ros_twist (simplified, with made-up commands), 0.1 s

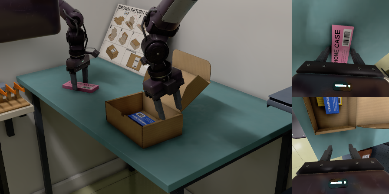R 417 -168 131, 25 -1 -97, 97 -1 25, 54. L 405 456 21, 0 0 -100, -86 -51 0, 70. Base. Camera -220 -1006 635, 50 77 -40, 83 -56 -2

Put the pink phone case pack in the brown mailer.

right_twist: {linear: {x: 0.000, y: 0.000, z: 0.000}, angular: {x: 0.00, y: 0.00, z: 0.00}}
right_gripper: {position: 0.054}
left_twist: {linear: {x: -0.001, y: -0.003, z: -0.006}, angular: {x: 0.00, y: 0.00, z: 0.00}}
left_gripper: {position: 0.067}
cmd_vel: {linear: {x: 0.000, y: 0.000}, angular: {z: 0.00}}
